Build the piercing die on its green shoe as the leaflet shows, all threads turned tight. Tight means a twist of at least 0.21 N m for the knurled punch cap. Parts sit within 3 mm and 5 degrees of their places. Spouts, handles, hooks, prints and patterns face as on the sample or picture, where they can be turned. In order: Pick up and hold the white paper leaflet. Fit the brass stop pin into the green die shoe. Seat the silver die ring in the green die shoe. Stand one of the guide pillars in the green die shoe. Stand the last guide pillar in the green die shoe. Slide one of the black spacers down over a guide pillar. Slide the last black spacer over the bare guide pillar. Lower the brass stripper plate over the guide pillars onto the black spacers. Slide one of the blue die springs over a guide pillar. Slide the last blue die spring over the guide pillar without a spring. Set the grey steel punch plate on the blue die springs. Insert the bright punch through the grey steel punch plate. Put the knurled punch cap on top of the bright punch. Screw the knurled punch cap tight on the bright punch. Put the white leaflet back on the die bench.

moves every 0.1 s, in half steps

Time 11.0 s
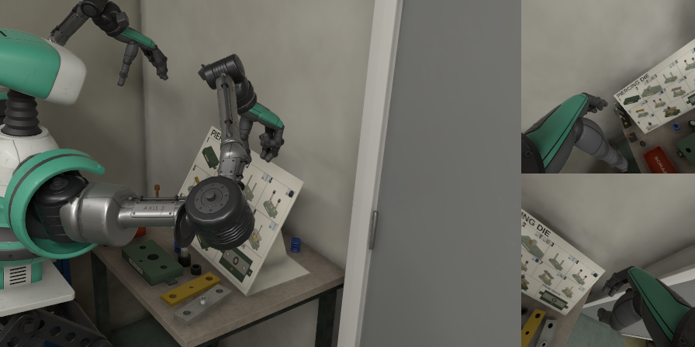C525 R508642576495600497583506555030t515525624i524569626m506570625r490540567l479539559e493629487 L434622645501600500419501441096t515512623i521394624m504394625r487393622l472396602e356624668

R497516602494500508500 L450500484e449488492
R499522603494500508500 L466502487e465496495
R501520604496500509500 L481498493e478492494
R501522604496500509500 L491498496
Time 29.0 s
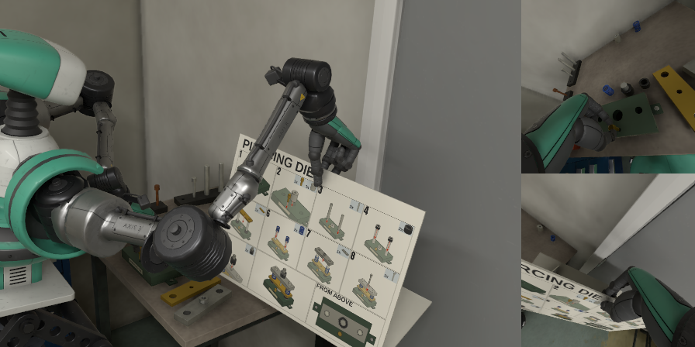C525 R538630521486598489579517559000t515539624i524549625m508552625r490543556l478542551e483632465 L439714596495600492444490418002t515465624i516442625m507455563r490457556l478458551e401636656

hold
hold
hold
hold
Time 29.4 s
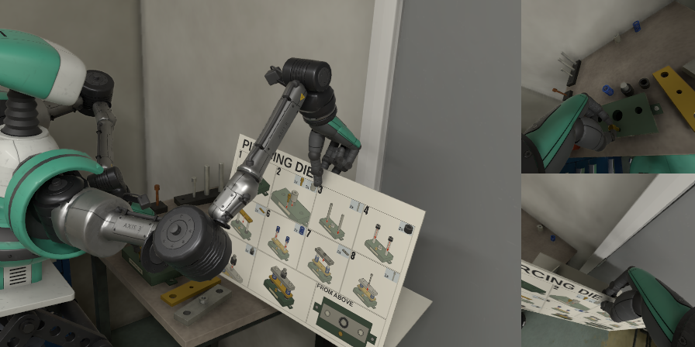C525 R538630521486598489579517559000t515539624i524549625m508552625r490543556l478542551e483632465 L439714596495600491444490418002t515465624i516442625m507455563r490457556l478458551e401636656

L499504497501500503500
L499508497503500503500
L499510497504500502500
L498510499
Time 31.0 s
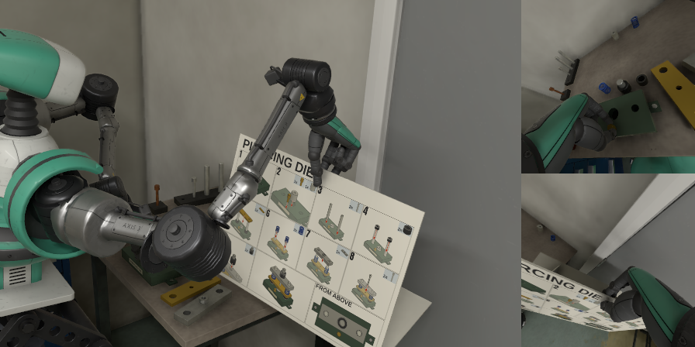C525 R538630521486598489579517559000t515539624i524549625m507552625r490543556l478542551e483632465 L439719595494600494444492418000t515464624i516442625m507455563r490457556l478458551e404638654

hold
L496520500
L496526500
L496528500
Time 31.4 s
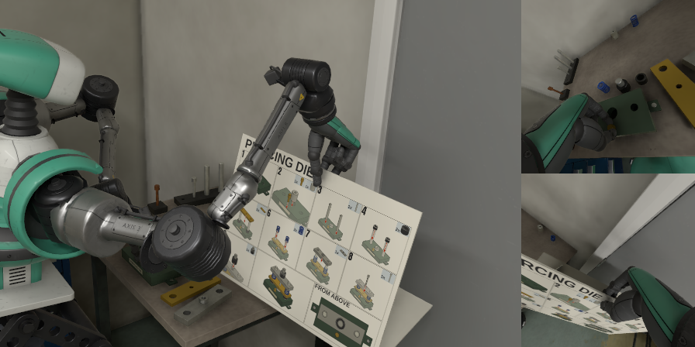C525 R537630521486599490579517559000t515539624i524549625m507552624r490543556l478542551e483632465 L439720595494600494444492418001t515464624i516442625m507455562r490457556l478458551e404639654

L496526500
L496522500
hold
hold
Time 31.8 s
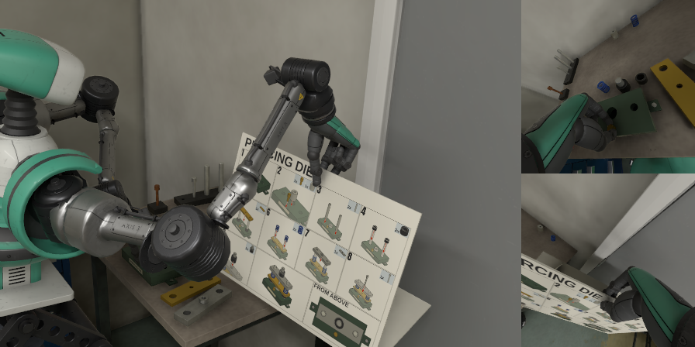C525 R537630521486599490579517559000t515539624i524549625m507552624r490543556l478542551e483632465 L439721595495600494444492418001t515465624i516443624m507455562r490457556l478458551e404639653

L496512500t502483494i503516494
L496502500t500499500i500500501
L496500498t500501500i500499500
L496500498t500501500i499499500
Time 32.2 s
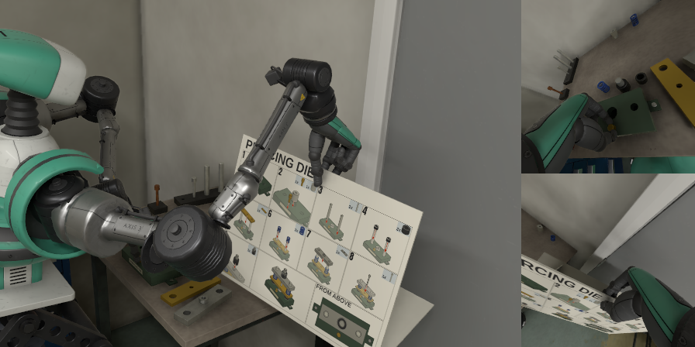C525 R538630521486598489579517559000t515539624i524549625m507552624r490543556l478542551e483632465 L439720595494600494444491418004t515467624i516441625m507455562r490457556l478458551e404639654

Lt500502499i499499499
Lt500503499i499498499
Lt500506500i500494500m500501504r500502504l501502502
Li499493501r500501503l500501503
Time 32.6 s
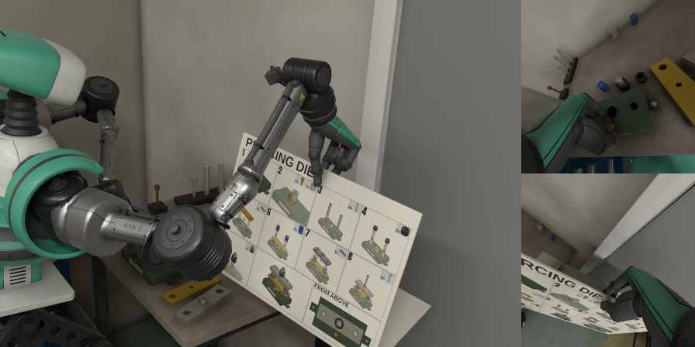C525 R538630521486598490579517559000t515539624i524549625m507552624r490543556l478542551e483632465 L439721595494600493444491418010t515471624i516437624m507456564r490458558l478459552e404640654

Lt500503501i499492501m500501508r500502507l501502506
Li499493501m500500505
L499496502i499494500r500500504l500500503
L499484502503500497500i500495501m500500502r500500502l500500502
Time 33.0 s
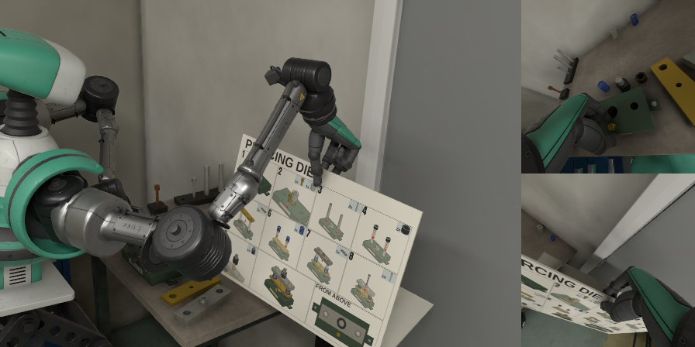C525 R538630521486598490579517559000t515539624i524549625m507552624r490543556l478542551e483632465 L439720595494600494444491418015t515473624i515430625m507456570r490459564l478460557e404639654

L498470499505500494500i500501500m499500502r500500502l500500502
L498476499508500493500i500504500m499500502
L498488499509500491500i500505500m500500502e512492488
Lm500500502r500501501e509494491
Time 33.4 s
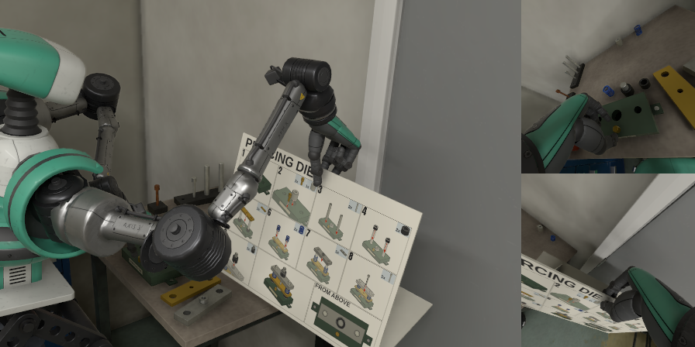C525 R538630521486599490579517559000t515539624i524549625m507552624r490543556l478542551e483632465 L439716595500600499444499417013t515473624i515433626m506457573r490459565l478461559e405637652

Lm500500502
hold
Lt500497500i500504500
Lt500495500i500506500
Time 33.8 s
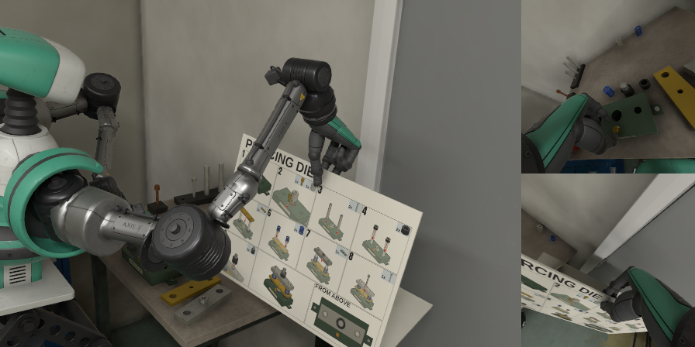C525 R538630521486598489579517559000t515539624i524549625m507552624r490543556l478542551e483631465 L439716595500600499444499417011t515471624i515435626m506457574r490460566l479461559e406637652

Lt500495500i500506500
Lt500495500i501506500
Lt500496500i501506500
Lt500496500i501506500
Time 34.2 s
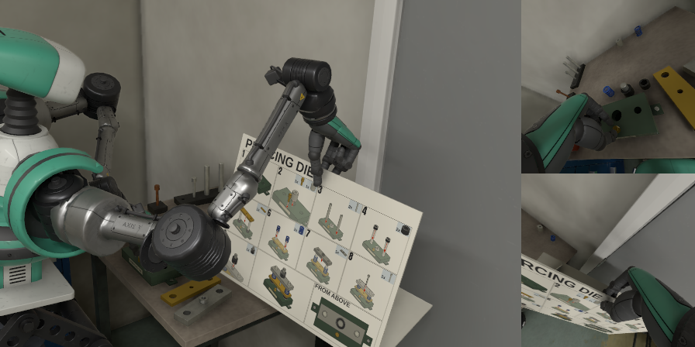C525 R538630521486598490579517559000t515539624i524549625m507552624r490543556l478542551e483631465 L439716595500600499444499417001t515465624i516443626m506456574r490460566l479460559e406637652

Lt500495500i501506500
Lt500495500i501506499
Lt500495500
Lt500495500
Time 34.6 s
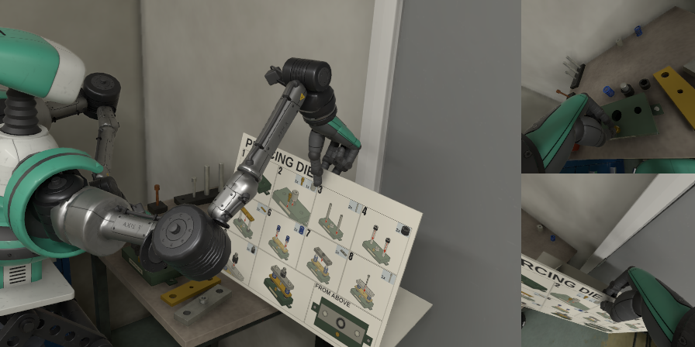C525 R538630521486598490579517559000t515539624i524549625m507552624r490543556l478542551e483631465 L439716595500600499444499417000t515461625i517448626m506456574r490460566l479460559e406637652

Lt501492497i501508497m500500499r500500499
Lt501489496i502512496m500500497r500500497l501500497
Lt500496498i500506498
L497500501501500498500t500497499m500500497r500500497
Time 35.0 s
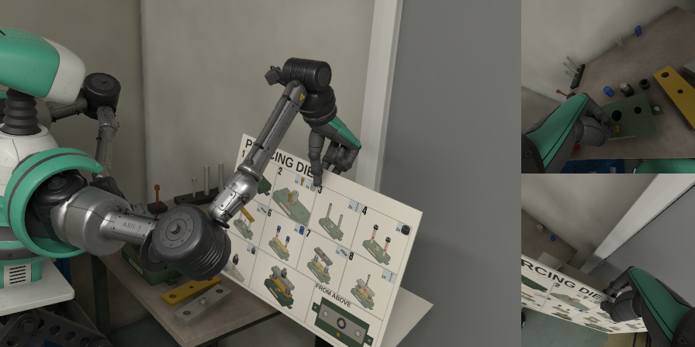C525 R538630521486598489579517559000t515539624i524549625m507552624r490543556l478542551e483631465 L439716595500600499444499417000t515460624i517449625m506456572r490460564l479460557e406637652

L497508501i500504499m500500497r500500497l500500498
L495518502502500501500i501504499m500500497r500499498l500499498
L496522500
L496520498
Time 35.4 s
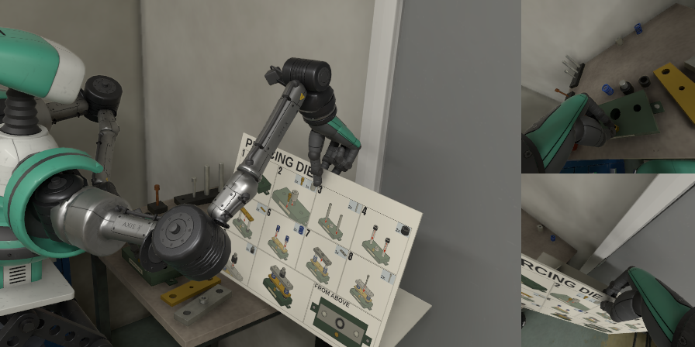C525 R538630521486598490579517559000t515539624i524549625m507552624r490543556l478542551e483631465 L438719596500600500444501417000t514460624i517449625m506456568r490460561l479459555e406638651

L497520497t501491496i501509496
L495526496t503479491i504522490r499499499
Lt505467483i507533481m500499498r499499498l500500499
Lm500500497r500499497l500500498
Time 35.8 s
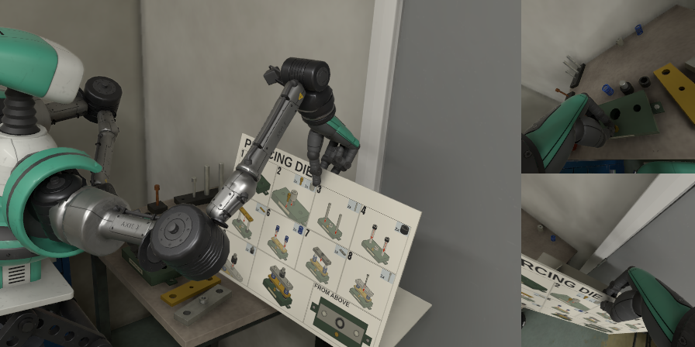C525 R537630521486599490579517559000t515539624i524549625m507552624r490543556l478542551e483631465 L438719596502600501444502417000t514458623i517450625m506456567r490459560l479459554e407639651

hold
Lm500500497r500499498l500499498
L496522498r500499498
L496506498m500499498
